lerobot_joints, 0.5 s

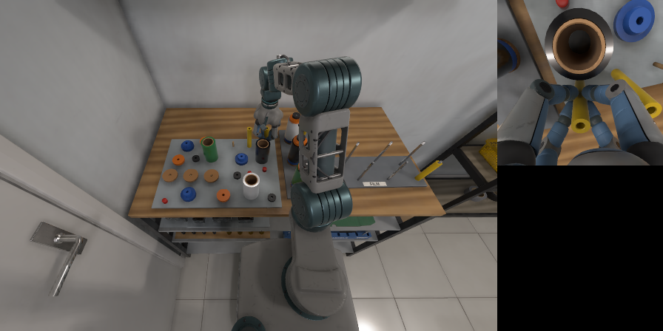R joints 1 -18 21 102 0 56 -15, 597 110 78, 0 0 -100, 85 53 0, 14, tips 0 -17 157, 17 0 157, 0 16 157, -16 0 157. Torso joints 545. Base. Head 2 55. Camera 12 166 686, 57 2 -82, 3 -100 0
{"j1.pos": 1.0, "j2.pos": -18.1, "j3.pos": 21.1, "j4.pos": 102.4, "j5.pos": 0.3, "j6.pos": 56.4, "j7.pos": -15.1, "grip.pos": 9, "thumb_x.pos": 0.0, "thumb_y.pos": -16.8, "thumb_z.pos": 157.2, "index_x.pos": 16.9, "index_y.pos": 0.0, "index_z.pos": 157.4, "middle_x.pos": 0.0, "middle_y.pos": 16.2, "middle_z.pos": 157.4, "ring_x.pos": -16.1, "ring_y.pos": 0.0, "ring_z.pos": 157.3, "t1.pos": 545.1, "forward.pos": 0.0, "left.pos": 0.0, "turn_left.pos": 0.0, "pan.pos": 1.9, "tilt.pos": 55.0}

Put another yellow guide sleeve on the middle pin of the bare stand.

{"j1.pos": 1.8, "j2.pos": -16.7, "j3.pos": 14.0, "j4.pos": 96.6, "j5.pos": 0.1, "j6.pos": 69.6, "j7.pos": -16.1, "grip.pos": 0, "thumb_x.pos": 0.0, "thumb_y.pos": -7.4, "thumb_z.pos": 152.6, "index_x.pos": 2.5, "index_y.pos": 0.0, "index_z.pos": 149.9, "middle_x.pos": 0.0, "middle_y.pos": 0.7, "middle_z.pos": 149.8, "ring_x.pos": -1.6, "ring_y.pos": 0.0, "ring_z.pos": 149.6, "t1.pos": 545.1, "forward.pos": -0.2, "left.pos": 0.0, "turn_left.pos": 0.0, "pan.pos": 1.9, "tilt.pos": 55.0}
